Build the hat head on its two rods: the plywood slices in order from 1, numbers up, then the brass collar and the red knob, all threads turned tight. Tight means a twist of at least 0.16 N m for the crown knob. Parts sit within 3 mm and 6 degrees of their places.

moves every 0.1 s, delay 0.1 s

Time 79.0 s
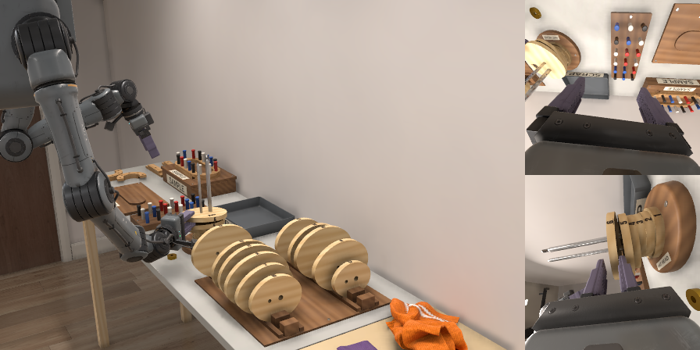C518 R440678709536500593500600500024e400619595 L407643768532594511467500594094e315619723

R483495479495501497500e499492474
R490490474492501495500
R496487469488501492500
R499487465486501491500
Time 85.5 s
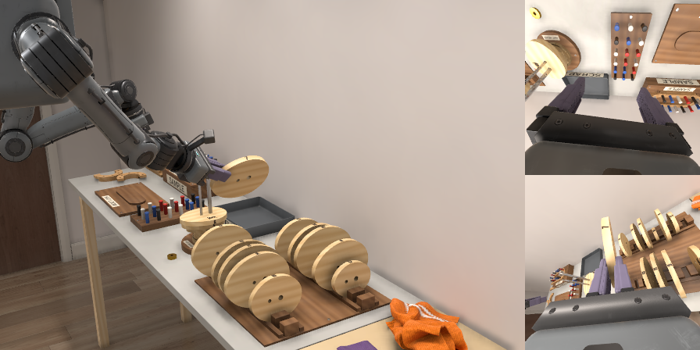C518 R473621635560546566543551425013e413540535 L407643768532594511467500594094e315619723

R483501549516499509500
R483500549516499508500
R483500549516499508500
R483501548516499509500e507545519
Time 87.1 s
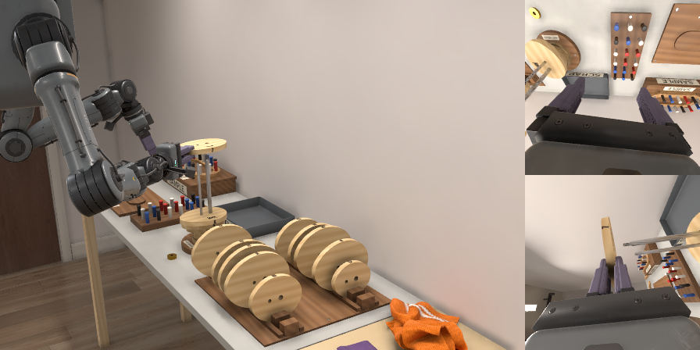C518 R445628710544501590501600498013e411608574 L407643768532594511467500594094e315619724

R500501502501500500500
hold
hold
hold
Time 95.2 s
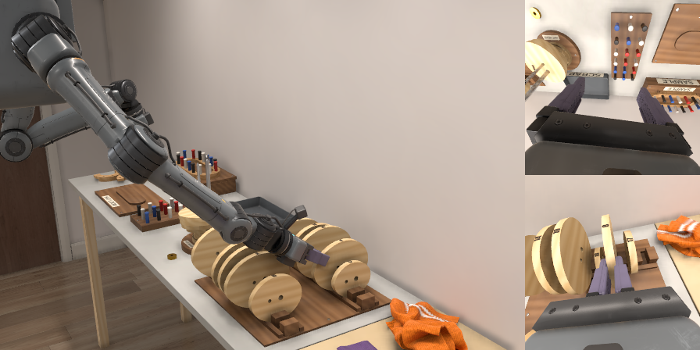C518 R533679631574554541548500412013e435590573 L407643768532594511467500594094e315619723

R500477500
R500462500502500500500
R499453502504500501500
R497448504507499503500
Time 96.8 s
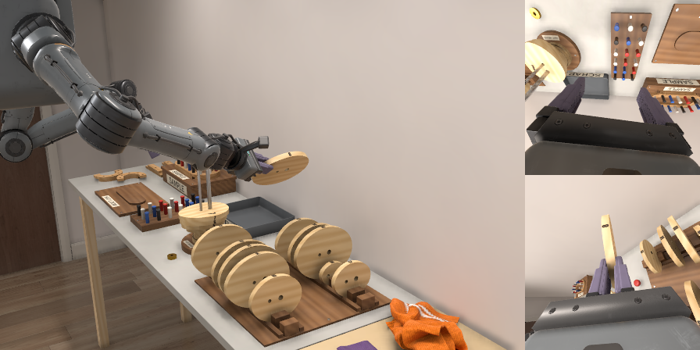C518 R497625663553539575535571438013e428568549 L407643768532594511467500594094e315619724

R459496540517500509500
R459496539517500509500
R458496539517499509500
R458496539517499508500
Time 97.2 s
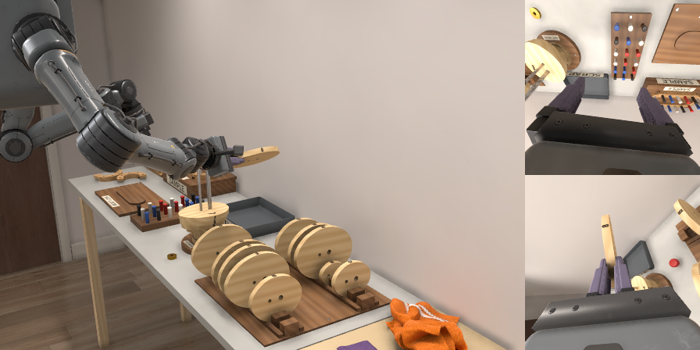C518 R478624680548527583523588458013e426577553 L407643768532594511467500594094e315619724

R459496539517499508500
R459499539516500508500e491533524
R460502538516500508500e488534527
R463507536515499508500
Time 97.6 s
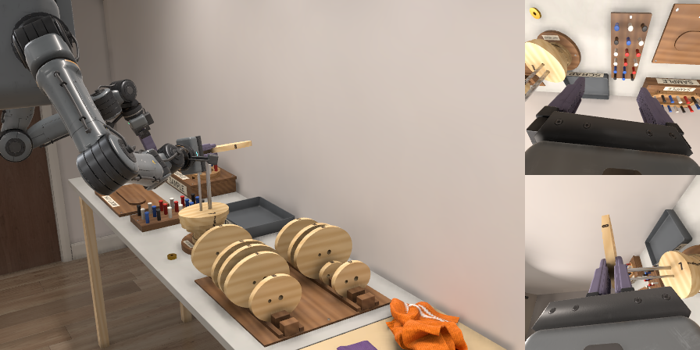C518 R460623697545512589510598481013e422591561 L407643768532594511467500594094e315619723

R466511532512499507500
R474510524509500504500
R483509516506500502500
R491505508503500501500
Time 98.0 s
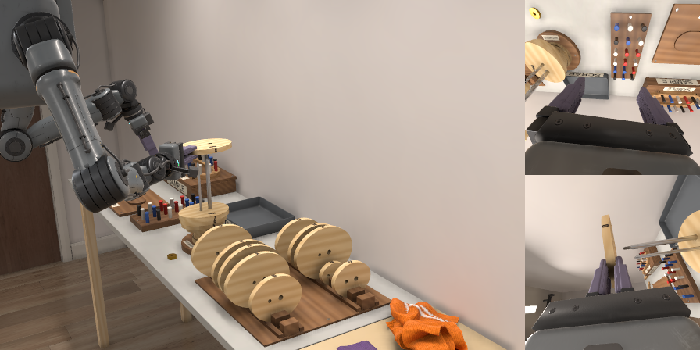C518 R446627709544502590501600498013e414605573 L407643768532594511467500594094e315619723

R495502504502499501500
R498501502
hold
hold
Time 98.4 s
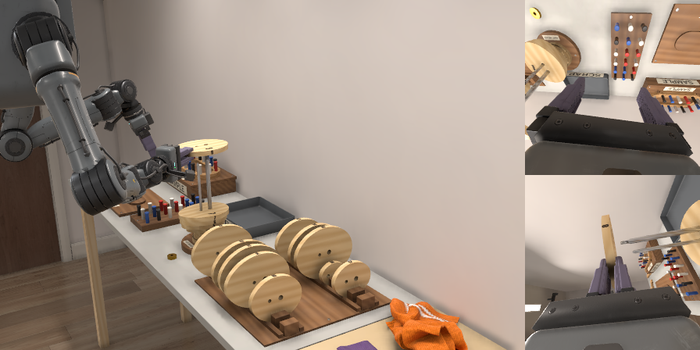C518 R444629710543500590500600500013e412607575 L407643768532594511467500594094e315619723

hold
R500506500500501499500
R499512501501502499500
R499516502
R499517501
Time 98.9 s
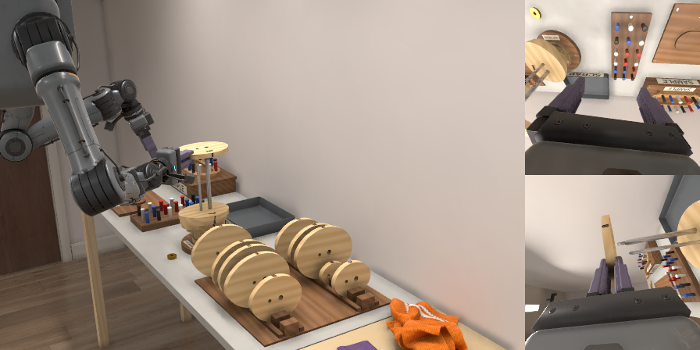C518 R444631710544500590500600500013e411608576 L407643768532594511467500594094e315619723

R500517500
R500517500
R500520500500500500500
R501527500
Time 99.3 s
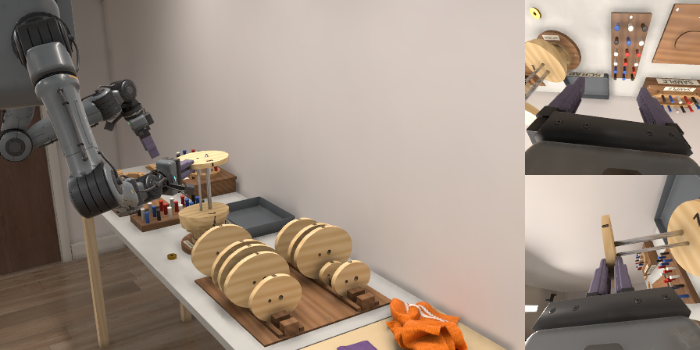C518 R444639711544499590501600501013e409610579 L407643768532594511467500594094e315619723

R501535501
R501544500
R500546501
R500544501
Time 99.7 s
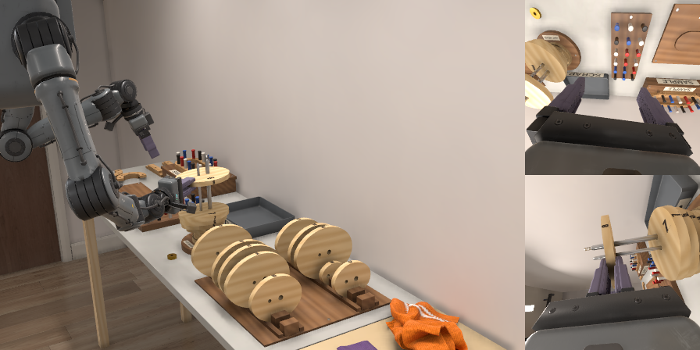C518 R444654711544499590501600501014e406614584 L407643768532594511467500594094e315619723

R500536500
R500525500499500501511
R501514500
R500507500500500500500
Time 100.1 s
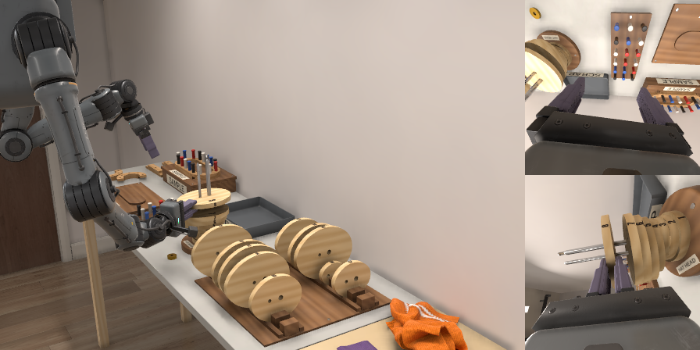C518 R444670711544500590500600500013e402618592 L407643768532594511467500594094e315619723

hold
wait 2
R501500500
hold
hold
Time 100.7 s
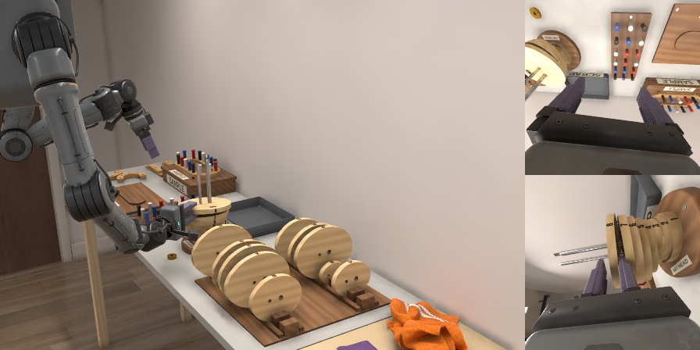C518 R444671711544500590500600500025e402618594 L407643768532594511467500594094e315619723

hold
R497500496
R493500491
R489500485
R487499481
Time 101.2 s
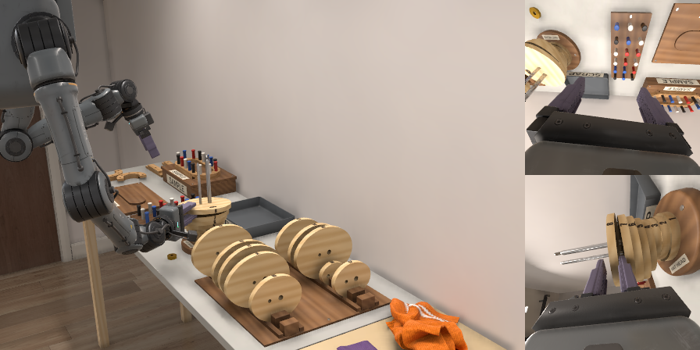C518 R443671709544500590500600500025e401618592 L407643768532594511467500594094e315619723

R487498476497500498500e500493477
R490496472494500496500
R496493466490500494500
R499491462486500493500
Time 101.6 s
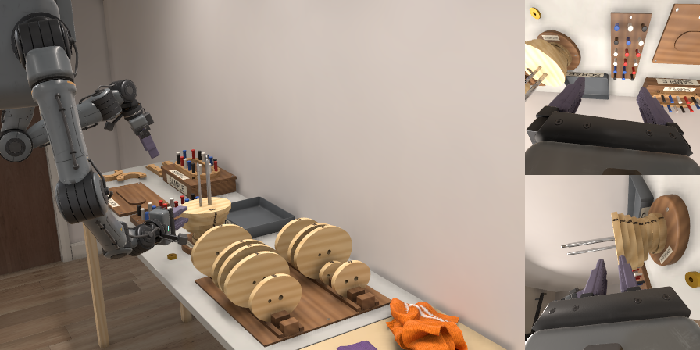C518 R438670699545503589503600495025e401615582 L407643768532594511467500594094e315619723

R501491459484500492500
R503491458484500491500
R506492459484500491500
R508492460483501491500
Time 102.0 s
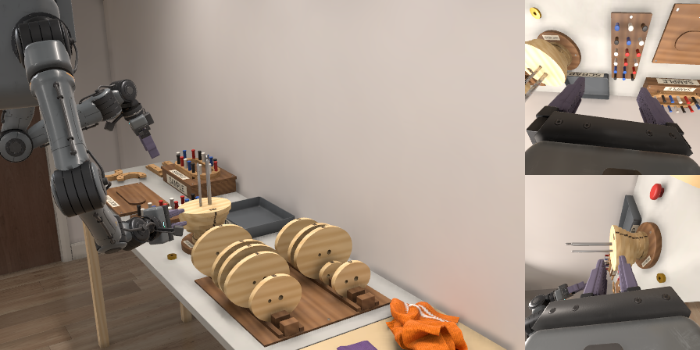C518 R439667681546517587515595473025e405603564 L407643768533594511467500594094e315619723

R511493460483501490500
R512495460484500491500
R515496461484500491500
R517496462483500491500
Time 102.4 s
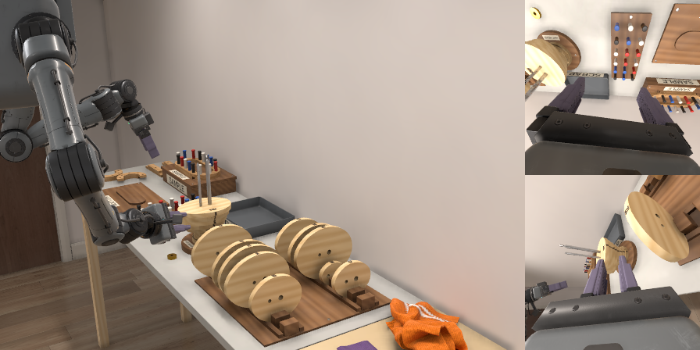C518 R444664663550532581528582450025e408590552 L407643768532594511467500594094e315619723

R519497463483500491500
R520498463483500491500
R520499463483501491500
R520500463483501491500
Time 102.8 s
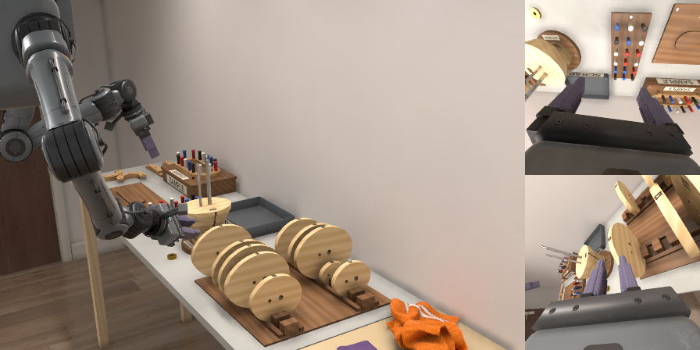C518 R452662647556543571539562432025e411579545 L407643768532594511467500594094e315619723

R519503463484500491500
R519506462483500491500
R518509461483501491500
R517511461483501491500e503494499
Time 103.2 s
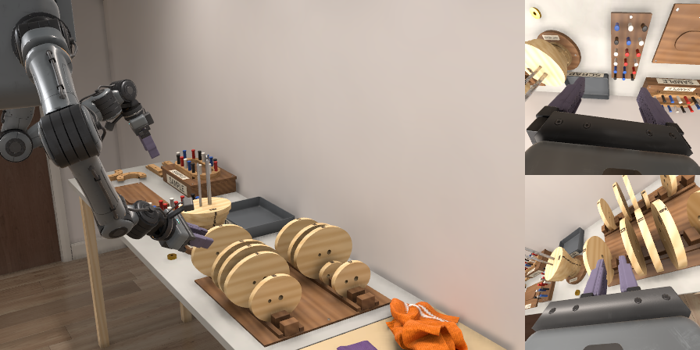C518 R461663630563551559546536419025e411571541 L407643768532594511467500594094e315619723

R516514462484500491500
R515515465485500492500
R510513474489501494500
R507509482492501496500
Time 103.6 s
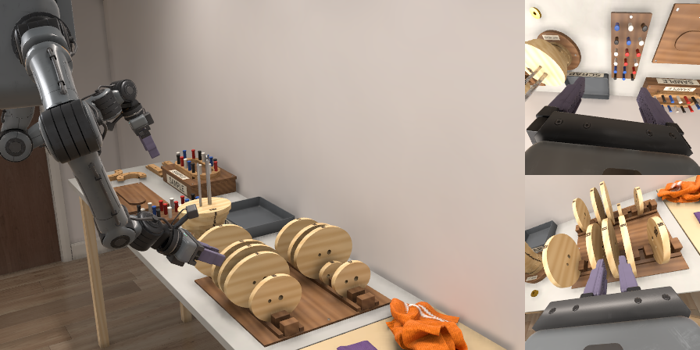C518 R469669614571554546549509413025e412569541 L407643768532594511467500594094e315619723

R504506489495500498500
R503503494498500498500
hold
hold
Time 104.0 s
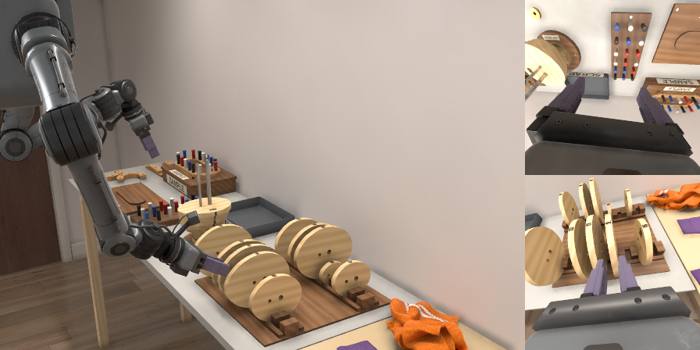C518 R471672609573554541549500413025e412571541 L407643768532594511467500594094e315619723

hold
hold
R504504503
R509507505
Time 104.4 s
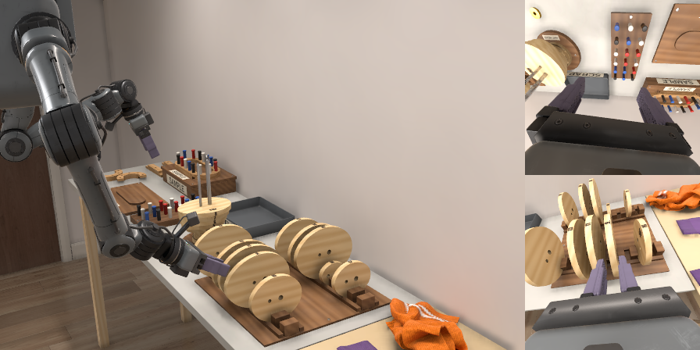C518 R472672609574554541549500413025e412571542 L407643768532594511467500594094e315619723

R514509507500500501500
R515511507499500501500
R513510507
R509507505
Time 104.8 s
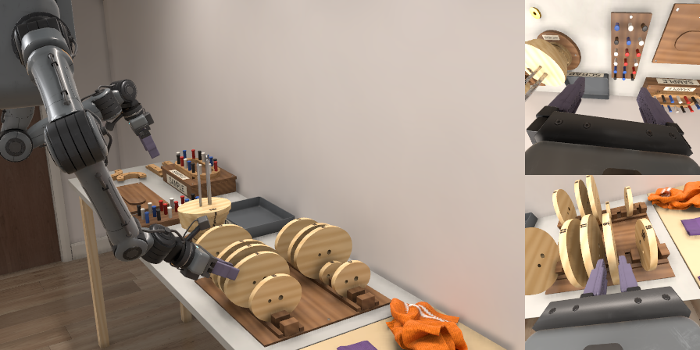C518 R477676612573554541549500413025e413575544 L407643768532594511467500594094e315619723

R505504502
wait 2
R500499500500500500476
hold
R500500500
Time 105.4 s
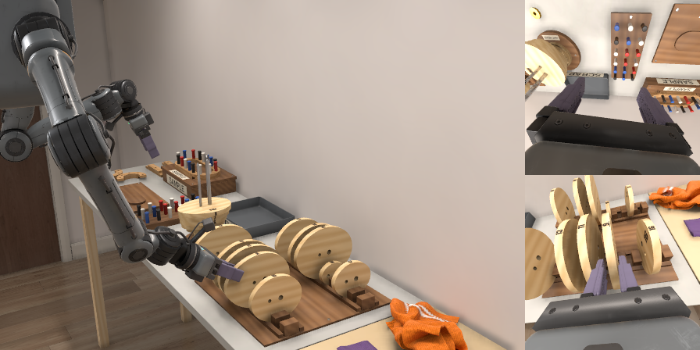C518 R479678613573555541549500413025e414577546 L407643768532594511467500594094e315619723

hold
hold
hold
R500498500
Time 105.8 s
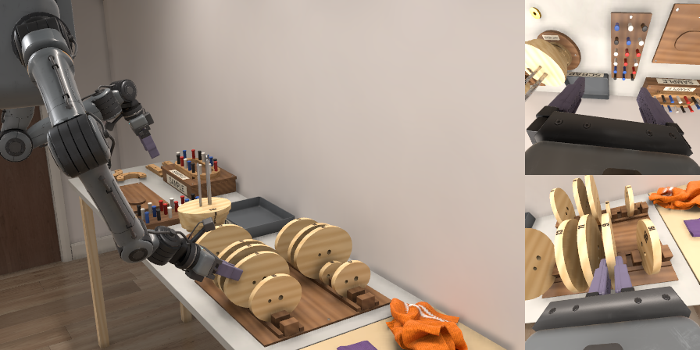C518 R479678613573554541549500413014e414577546 L407643768532594511467500594094e315619723

R500490500
R500479500
R501466500
R501456500501500500500
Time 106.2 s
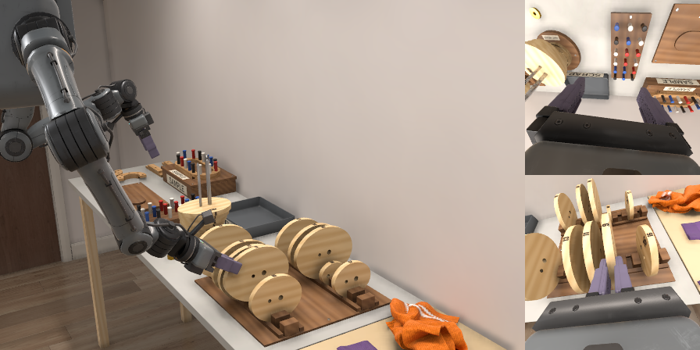C518 R479672613573555540549500413014e414574544 L407643768532594511467500594094e315619723

R500450500502500500500
R500447500503500500500
R500446501503500501500
R500446504504500501500
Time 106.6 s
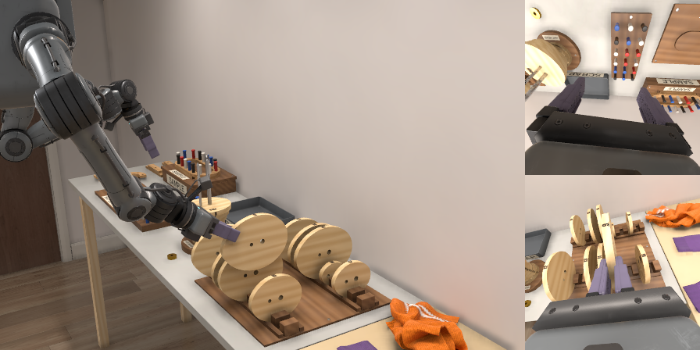C518 R479650613572555542548503412014e414557537 L407643768532594511467500594094e315619723

R498448510506499502500
R495451517509499504500
R492458526512500506500
R489468534515500507500
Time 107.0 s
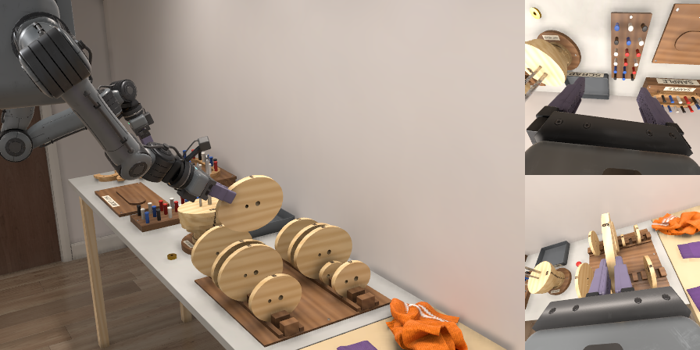C518 R477628618569555547548514414014e411538534 L407643768533594511467500594094e315619723

R488480539516499508500
R487490541516499508500
R487496542517500508500
R486499542517500508500
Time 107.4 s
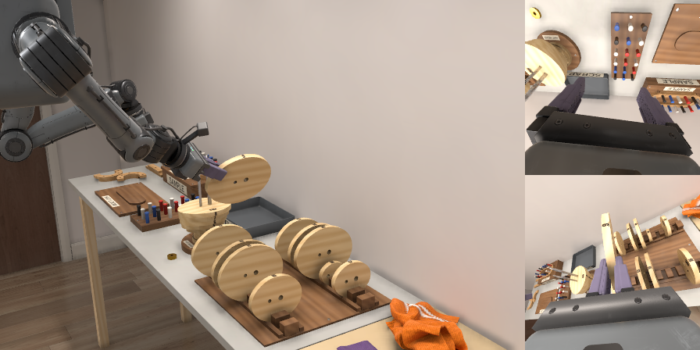C518 R471620635562551560545540420014e412537535 L407643768532594511467500594094e315619723

R486500542516500508500
R487500541516499508500
R487500541517499509500
R486500541517500509500
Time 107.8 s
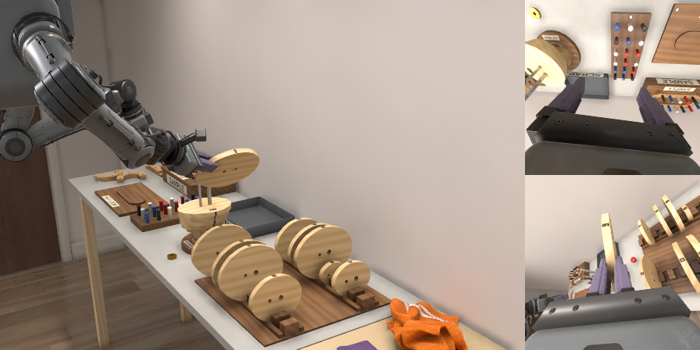C518 R464620653555543572538564433014e415552537 L407643768532594511467500594094e315619723

R486499542516500508500e509538515
R487499541516500508500
R487499541516499508500
R486500541517499508500
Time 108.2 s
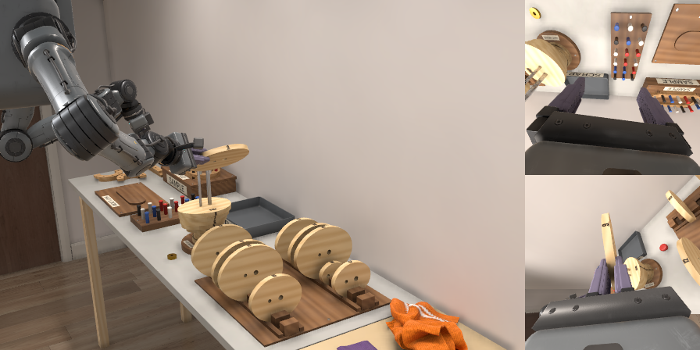C518 R458620672549532581527583451013e418569544 L407643768532594511467500594094e315619723

R487499541517500509500
R487500540516500509500
R487503540516499508500
R487508540516499508500
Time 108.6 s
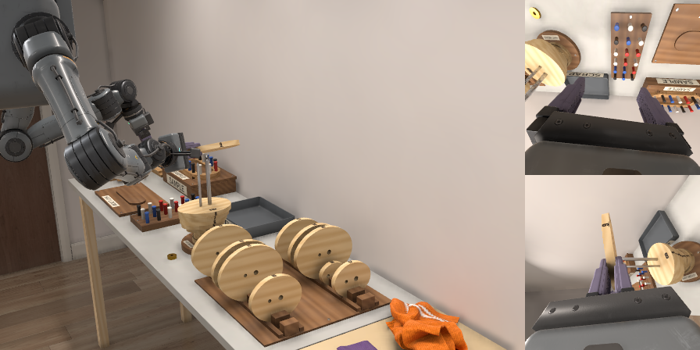C518 R451620689545518587515595473013e418586554 L407643768532594511467500594094e315619723

R487512539515500508500e494536535
R488515535514500507500e493532534
R491513526511500505500
R494510517507500504500
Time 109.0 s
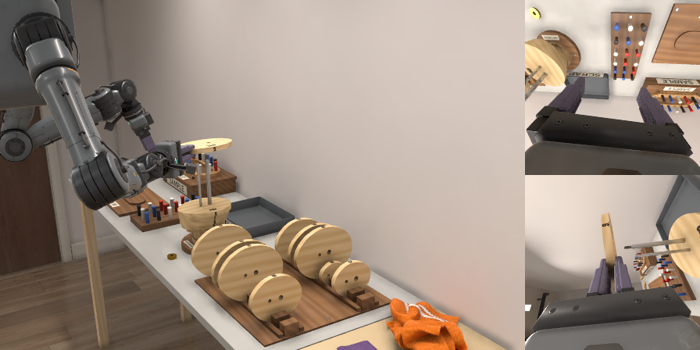C518 R445626706543504590503600494013e415602569 L407643768532594511467500594094e315619723

R497506509504500502500
R499503505502500501500
hold
R500499501
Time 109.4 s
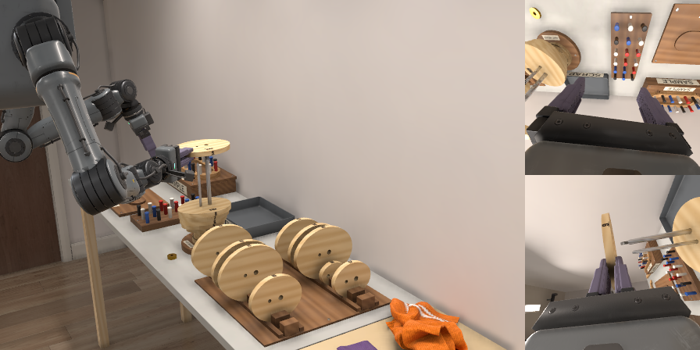C518 R444629709544501590500600499013e413607574 L407643768532594511467500594094e315619723

hold
hold
R500506501502500499500
R499512502
R498515502
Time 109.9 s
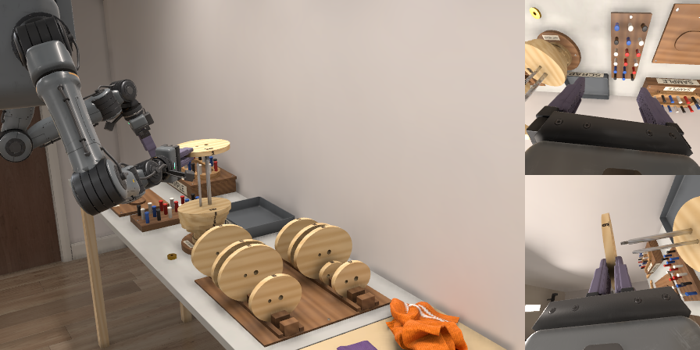C518 R444629710544500590500600500013e412607575 L407643768532594511467500594094e315619723

R500515500
R500516500
R500516500
R500518500
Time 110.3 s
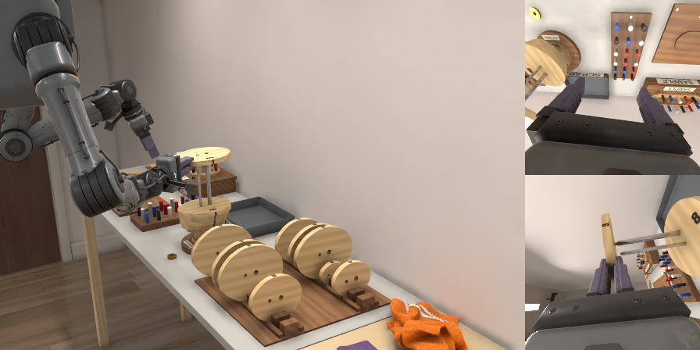C518 R444636710543499590500600501013e411609577 L407643768532594511467500594094e315619723

R500523500
R500533501
R500538501
R500542501
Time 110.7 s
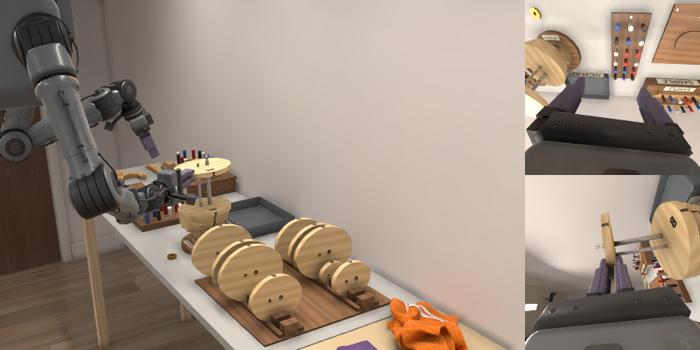C518 R444647710544499590500600501014e408612581 L407643768532594511467500594094e315619723

R500542501
R500534500
R500523500500500500510
R501514500
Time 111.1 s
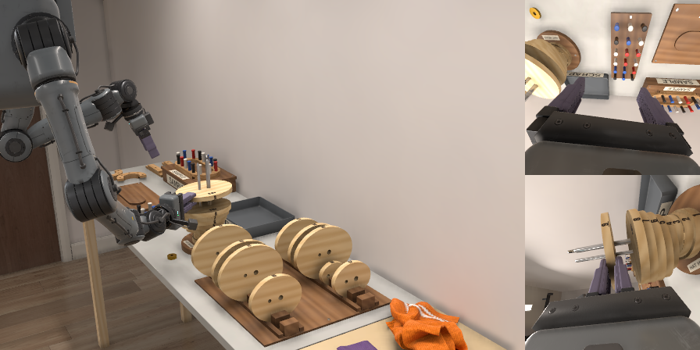C518 R443664710543499590500600501014e404616588 L407643768532594511467500594094e315619723

R501506500
hold
R500500500500500500500
hold
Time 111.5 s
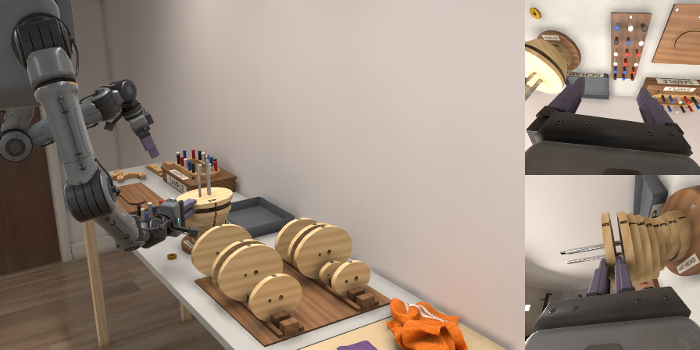C518 R444668710543499590500600501022e403617591 L407643768532594511467500594094e315619723

hold
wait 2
R498500496
R495500491
R492500484
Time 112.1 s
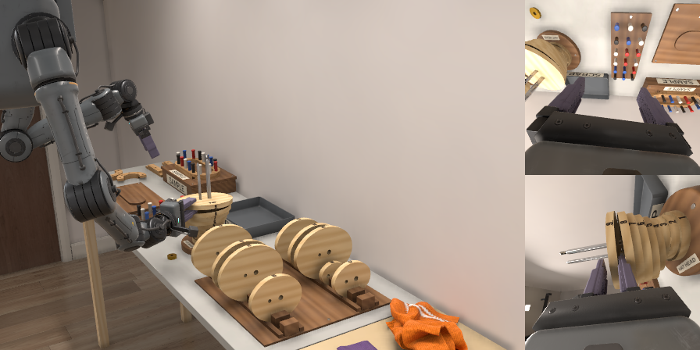C518 R443668709543499590500600501024e403617590 L407643768532594511467500594094e315619723

R490499479
R491498479498500499500
R494497482495500498500e505491481
R499495486492500496500
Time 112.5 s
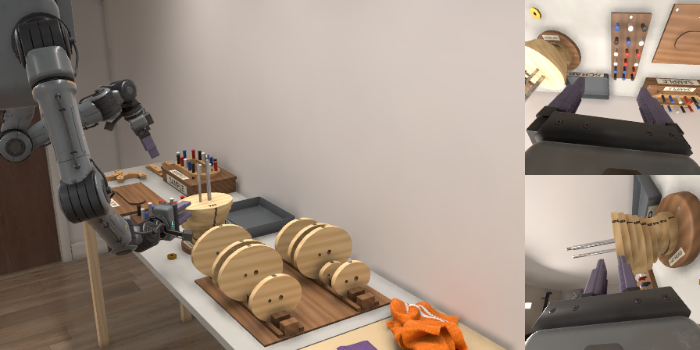C518 R440667701543500590501600499024e402615583 L407643768532594511467500594094e315619723

R505492488489499494500
R509491487486499493500
R512491485484499493500
R514490484483499492500
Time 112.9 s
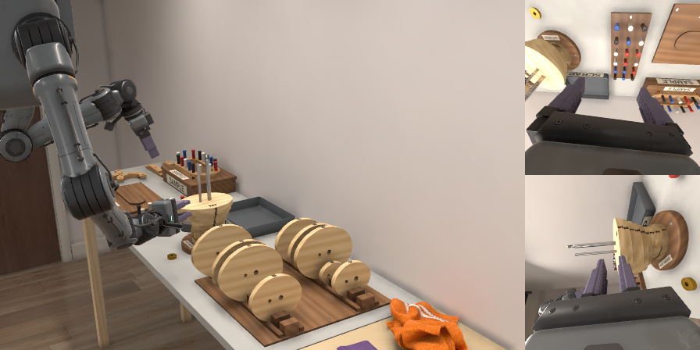C518 R442665695543511589509598483024e407609574 L407643768532594511467500594094e315619723

R518490482484500492500
R522491479484500492500
R525492478484499493500
R530491476484499493500
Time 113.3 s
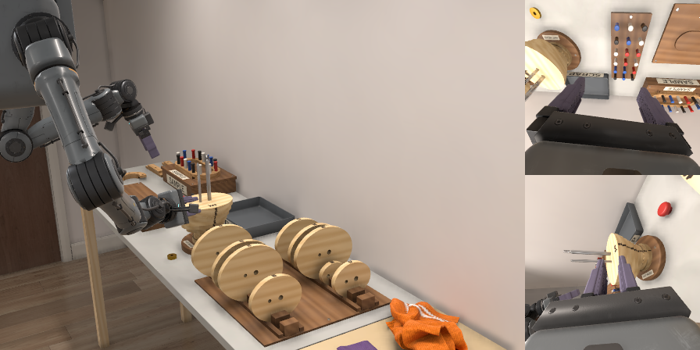C518 R449661687545527585521589460024e414600565 L407643768532594511467500594094e315619723

R533491474483499492500
R536493472483500492500
R538493471484500492500
R540493471484499493500
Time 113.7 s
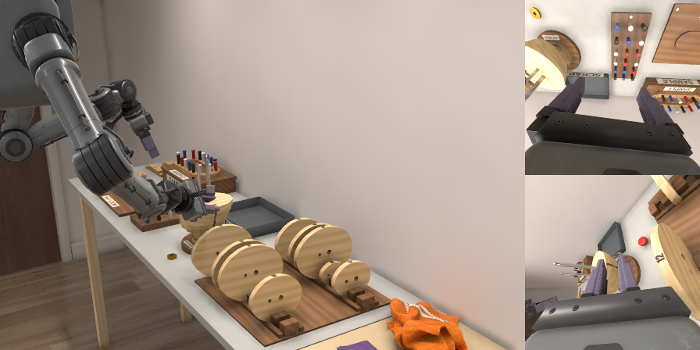C518 R464657677549542577532573440024e421590559 L407643768533594511467500594094e315619723

R541495470484499493500
R542498470483500492500
R541501472483500492500
R541504474484499493500e513489502
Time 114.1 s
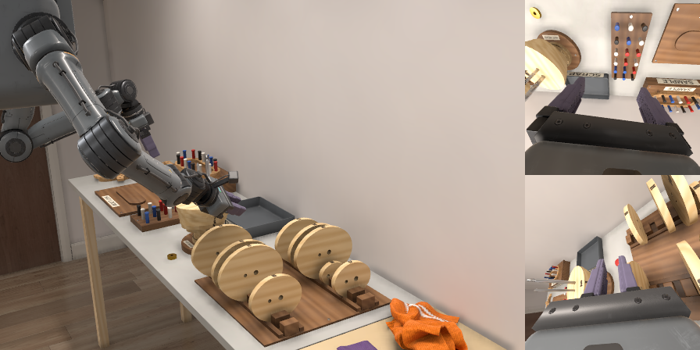C518 R482655664554553565541552425024e426580555 L407643768533594511467500594094e315619723

R541508475484499493500e513493505
R541512476483500492500e512499509
R540516479483500492500
R537518482485500493500
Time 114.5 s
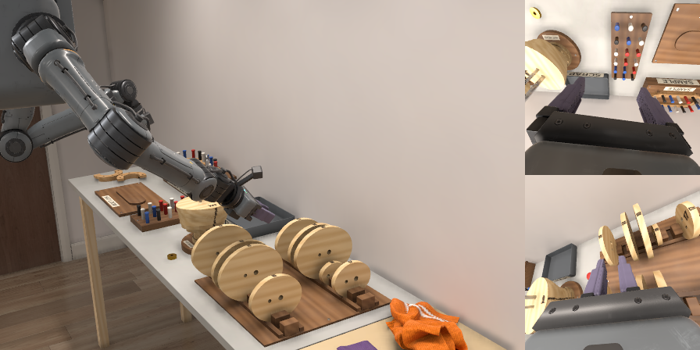C518 R501658653561560552546526415024e431578557 L407643768533594511467500594094e315619723

R533518484487500494500
R525515489490500495500
R516511493493500497500
R509507496496500498500
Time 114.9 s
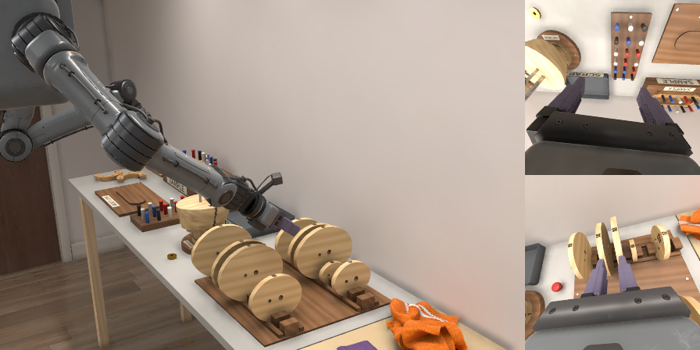C518 R516665647567563540548505413024e435581564 L407643768532594511467500594094e315619723

R505503497497500499500
R502501499
hold
hold
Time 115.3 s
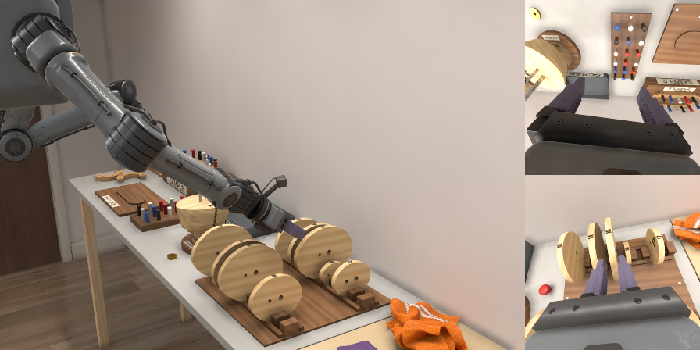C518 R518667646568563537549500413024e436582565 L407643768532594511467500594094e315619723

R502506502
R506511504
R508515506501500500500
R510516505
